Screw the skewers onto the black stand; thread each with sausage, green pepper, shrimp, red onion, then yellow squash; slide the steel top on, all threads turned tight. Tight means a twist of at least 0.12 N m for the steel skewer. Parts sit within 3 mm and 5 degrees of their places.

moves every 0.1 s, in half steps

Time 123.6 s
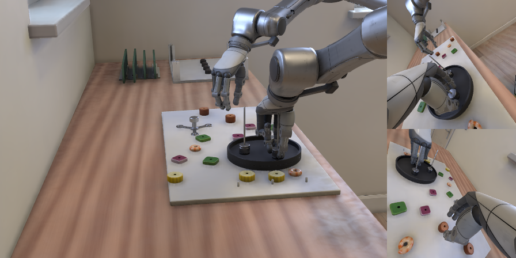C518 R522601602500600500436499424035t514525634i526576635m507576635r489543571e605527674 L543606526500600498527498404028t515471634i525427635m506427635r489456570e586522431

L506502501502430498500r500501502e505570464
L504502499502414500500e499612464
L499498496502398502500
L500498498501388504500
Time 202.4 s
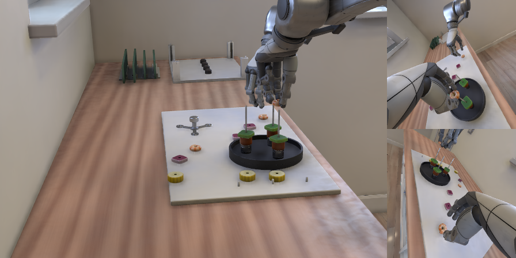C518 R545601605500600500435500424035t514525634i526577635m507577635r489543571e624523681 L543578527500600500534500406020t515469634i526433635m506432635r489453560e594505429

L504518499t498488497
L502516500t498488497
L502516498t498489497
L504514497t498489497
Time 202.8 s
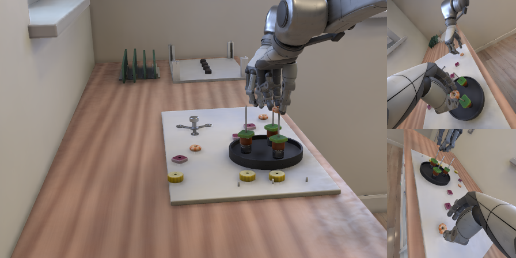C518 R545601605500600500435500424035t514525634i526577635m507577635r489543571e624523681 L543581527500600500534500406020t515469634i526433635m506432635r489453560e593507429

L504508497t498488497
Lt498488497
Lt498489497
Lt497489497
L502502500t497489497
R502506500 L502516500t497489497
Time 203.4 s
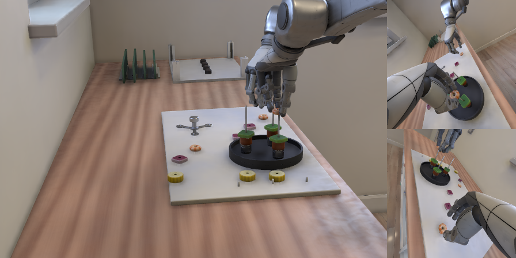C518 R545601605500600500435500424035t514525634i526577635m507577635r489543571e624523681 L543582527500600500534500406020t515469634i526433635m506432635r489453560e593507429

R502518500 L504532497t497488497
R502532502 L504552497t497488497i499505499e485524505
R502540502 L502562498t497488497e483528506
R502536500 L502554498t497488497e483526508
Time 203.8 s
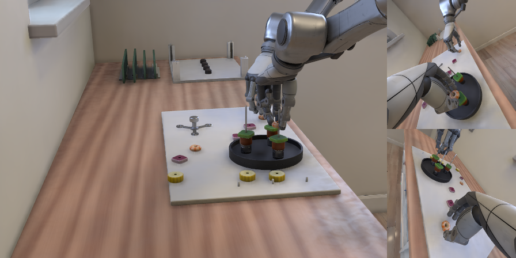C518 R545607606500600500435500424035t514525634i526577635m507577635r489543571e622525682 L543591527500600500533500406020t515469634i526433635m506433635r489453560e590511430

R502526498t500501500i500498500m500499500 L504538497t497488497
R504512497500500500500t501505500i500495500m500496500 L504520499t497488497
Ri500495500 Lt497489497
R502500500i500495500m500496500 L504506497t496488497
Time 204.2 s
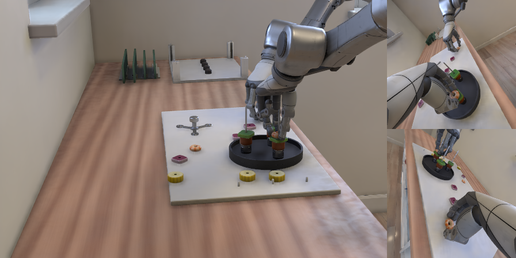C518 R546610606500600500436500424029t515528634i526573636m507574635r489543571e621527681 L544596527500600500534500406020t515469634i525433635m506433635r489453560e589513430

Rt501504500i500495500m500496500 Lt496488497
Ri500494500m500496500 Lt496488497
Rt500499500i500494500m501500500 Lt496488497
Ri500493500m500501500 Lt496488497
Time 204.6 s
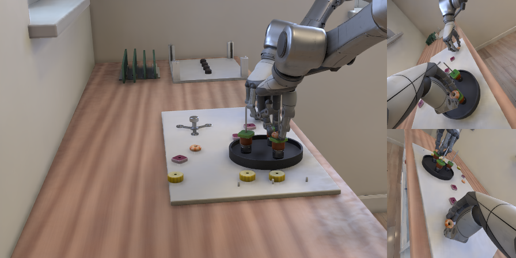C518 R545610606500600500436500424024t515530634i526569636m507571635r489543571e621527681 L544596527500600500534500406020t515469634i525433635m506433635r489453560e589513430

Rt500504499i499498499m500498499 Lt496488497
Rt501511498i499497499m500495499r500500498 Lt496488497
Rt502515497i499497498m500494498r500500497 Lt496488497
R502498500t501513497i499496498r500500497 Lt496491497i500504499m500504498
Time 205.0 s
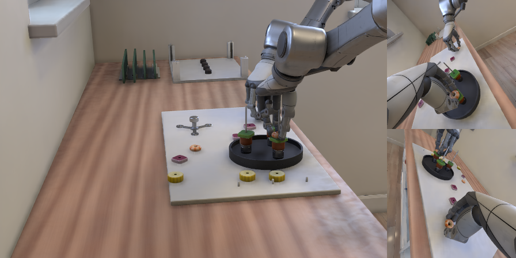C518 R545610606500600500436500424022t515531634i526568636m507570635r489543569e621527681 L544596527500600500534500406020t515469634i525433635m506433635r489453560e589513430

R502486498t501512497i499494498m499494498r500500497 L502502498t499496499i500501499m500502499
R501468494t501511497r500500497 L502500498t500501500i500499500m500499500
R501444477t501511497r500500497
R501428457t501511497r500500497e487474488 Li500499500m500499500
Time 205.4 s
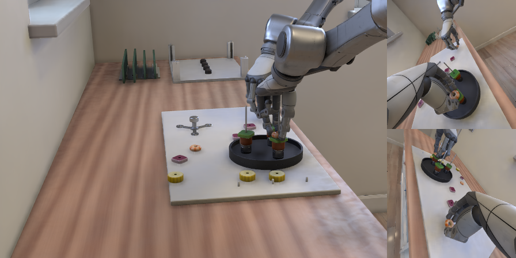C518 R545605604500600500435500424021t515532634i526567635m506570635r489543566e622525681 L543596527500600500534500406023t515471634i526432635m506431635r489453560e589513430

R501420436t501511497r500501497 Lt500501500i500499500m500499500
R499422425t501511497r500501497 L504498497t500502500i500497500m500497500
R499428414t501511497r500501497 L502486500t499506500i499491500m500493500r500501503
R498434411t500511497r500501498 L502468500t499508500i499488500m500489500r500502506
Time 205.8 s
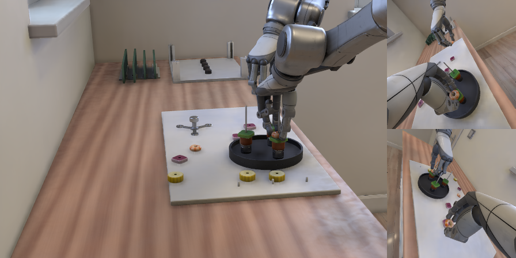C518 R545589590500600500435500424021t515532634i526567635m506570635r489545562e615520677 L544595527500600500534500406028t515473634i526428635m506428635r489453561e589513430

R499442406t500511497 L502444498t499505500i500492500r500503507
R500446402t500511497r500502499 L500426492m500496501r500502507
R499456398t500511497e427480442 L491418475500498500500r500501505e524470487
R499466394t500511497e425480434 L479418457500496500500e527476480
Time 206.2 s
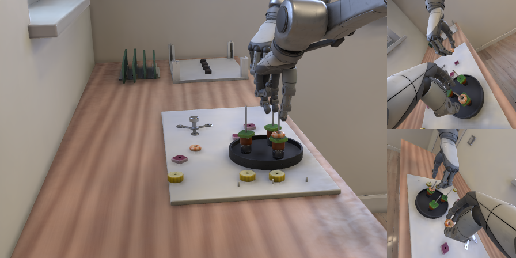C518 R544578570500600500435501424021t515532634i526567635m506570635r489546560e601516667 L542581525500600500534500406042t514478634i526420635m506420636r489456569e593507428

R497480396t500511497 L467432437500494500500r500500502e527492470
R498494400t500511497 L458448423500492500500e522504467
R498504423t500511497 L454470417500492498500e518512470
R502506449t500511497 L455486421500492498500
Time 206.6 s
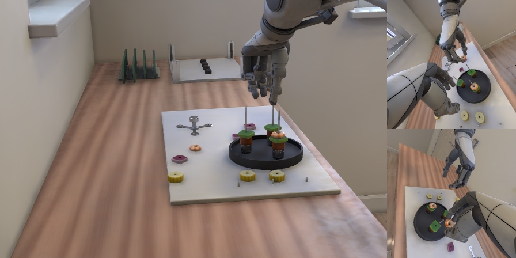C518 R543576550500600501436501424021t515532634i526567635m506570635r489547560e587515653 L534570510500600500539500408041t514478634i526420635m506420636r489456571e599506421

R503502477t500511497 L467496439500494500500
R503498493t500511497 L479498459498494500500
Rt500511497 L490498482
Rt500511497 L497498495
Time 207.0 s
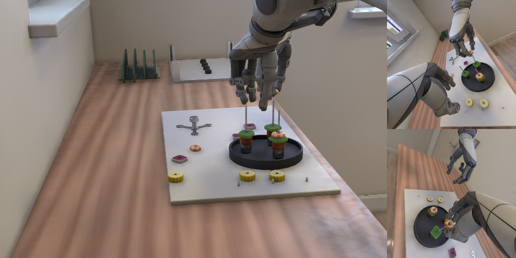C518 R543576546500600500436500424021t515532634i526567635m506570635r489547560e585515651 L528570500500600500542500409041t514478634i526420635m506420636r489456571e601509418

Rt500511497
Rt499511497
Rt499511497
Rt499511497
Rt499511497 L504498501
R502500502t499511497 L505498503
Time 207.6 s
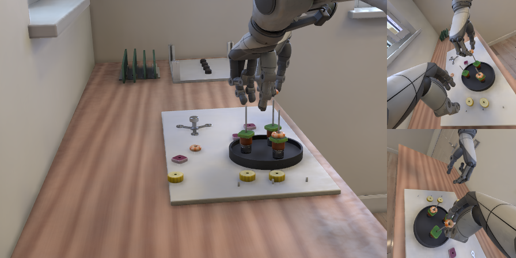C518 R543576546500600500436500424021t515532634i526567635m506570635r489547560e585515651 L528570500500600500542499409041t514478634i526420635m506420636r489456571e601509418

Rt499511497
R502498502t499511497i499495499
Rt499511497
Rt499511497
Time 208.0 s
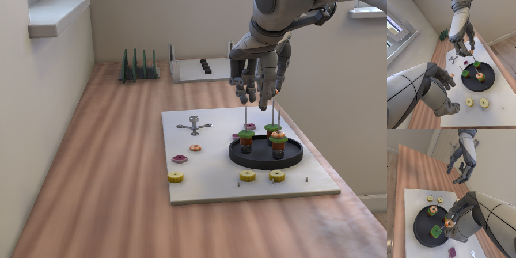C518 R543577547500600500436500424021t515532634i526568636m506570635r489547560e585515651 L528570501500600500542499409041t514478634i526420635m506420636r489456571e601508418

R504502499t499511497
R506510499t499511497
R505516497t499511497
R504518499t499511497
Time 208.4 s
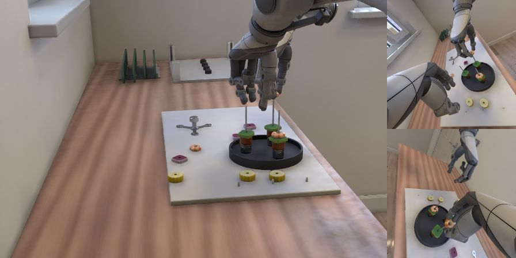C518 R544578546500600500436500424021t515532634i526568636m506570635r489547560e585517651 L528570501500600500542499409041t514478634i526420635m506420636r489456571e601508418

R502518500t499511497
R502516500t498511497m501494498
R504510499t498511497
R504506501t498511497m500495498
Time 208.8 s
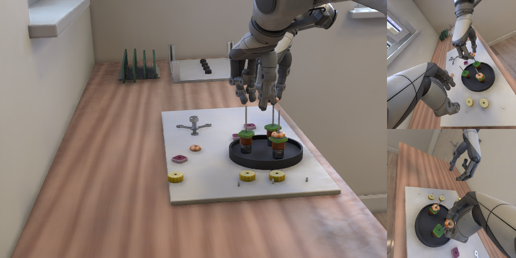C518 R544581546500600500436500424021t515531634i526567636m507569635r489547560e584519651 L528570501500600500542499409041t514478634i526420635m506420636r489456571e601508418

Rt498512497
Rt498511497
Rt498511497
R502506500t498514496i499494498m500494498
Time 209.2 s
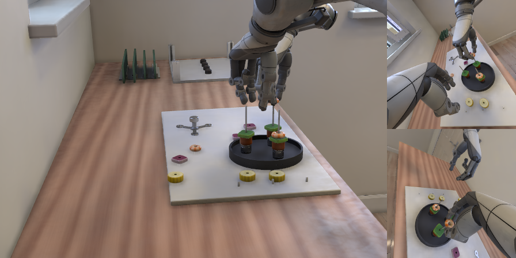C518 R544582546500600500436500424021t515531634i526567636m507569635r489547560e584519651 L528570501500600500542499409041t514478634i526420635m506420636r489456571e601508418

R502516500t498514496
R504530499t498514496
R504546501t498514496
R502552500t498514496
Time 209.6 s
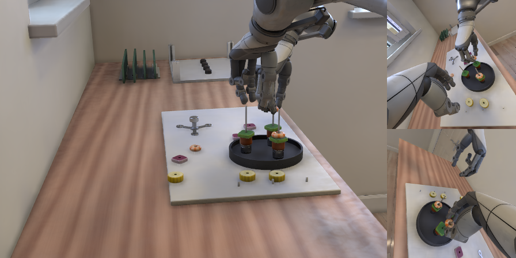C518 R544588546500600500435500424020t515532634i526567635m507569634r489547560e583523651 L528570501500600500542499409041t514478634i526420635m506420636r489456571e601508418

R502552500t498514496
R504544499t498514496
R504532501t498514496
R504520499t498514496
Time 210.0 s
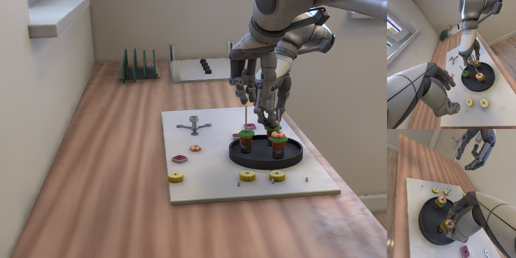C518 R544596546500600500435500424020t515532634i526567635m507569634r489547560e581529651 L528570501500600500542499409041t514478634i526420635m506420636r489456571e601508418

R504512499t498514496
Rt498514496
Rt498514496
Rt498514496
R502506502t499508498i500497499m500497499 Lt500497500i500503500m500503500
R502502502t500501500i500499500m500499500 Lt500496499i500502500m500503499
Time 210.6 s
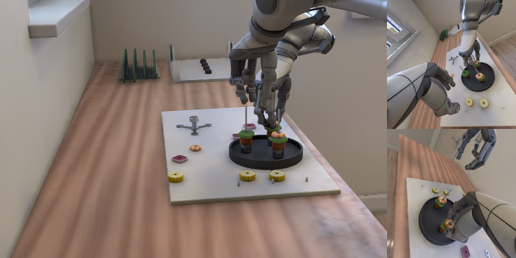C518 R544596546500600500436500424020t515531634i526567635m507569634r489547560e581529652 L528570501500600500542499409040t514478634i526421635m506421636r489456571e601508418

R504500499500502500500t500499500i500501500m500501500 Lt500499500i500501500m501501500
R504500499 Lt500499500m500501500
Rt500499500i500501500m500501500 Lt500496500i500502500m500503500r500500499
Ri500501500m500501500 Lt499500500i500501500m500501500r500501500
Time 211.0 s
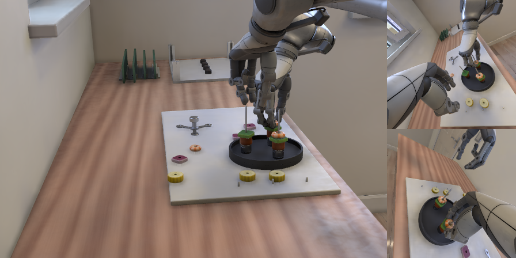C518 R544596546500600500435500424024t515529634i526568635m507571635r489547560e581530652 L528570501500600500542499409036t514475634i526422635m507423635r489456571e601508418

R502492500t499496500i500505500m500505500 L499502506i500501500r500500501
R502476500t499491500i499512500m500510500r500498505e504474497 L491510518500496502500t500502500r500500501
R501452504t500498500i500505500m500504500e510458498 L481520535500490500500
R500428508500504500500t500497500i500504500m500503500r500499506 L466532554500486500500
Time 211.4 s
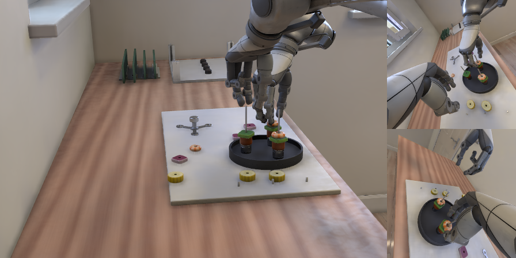C518 R544591546500600500435500424038t514523634i525577635m507579635r489545564e582525652 L526572504500600500545500411035t514475634i526423635m507424635r489457572e598509421

R498420519500510500500t500501500m500499500r500499506 L458544572500482502500e447504568
R494430532500516500500t500499500r500499505 L453550581500480502500e445504579
R491454547500522500500r500499504 L452550583500478502500e446508585
R488484560500528500500 L450552584500478502500e445516591
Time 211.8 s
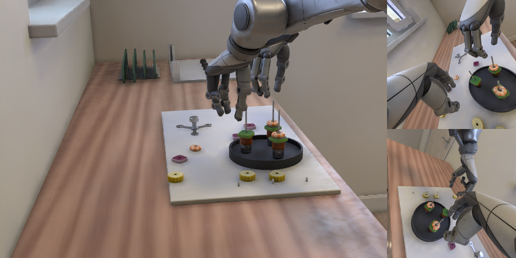C518 R542577553500600500427500432037t514524634i526577635m507578635r489544570e588516655 L516582520501600500557499418035t514475634i526423635m507424635r489457572e587509436

R485514566500532500500m500500501 L448552584500478502500e450522594
R484538573500536500500 L448552584501478504500e453528598
R483552575502538500500 L449552580501478504500e459536596
R483558577502538500500 L453550577501480504500e464540595
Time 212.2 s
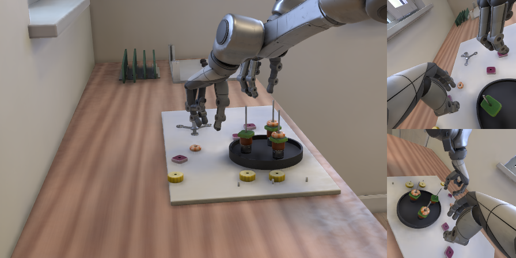C518 R538584568500600500412500452038t514524634i526577635m507578636r489544571e594520663 L505593538501600500569499428035t514475634i526423635m507424635r489457572e578514456

R485562575502536500500 L460542565500482502500e471542586
R486564570500536500500 L471530549500486502500e481534565
R488556560500530502500 L483516528501492504500
R490540543502522502500 L494504509
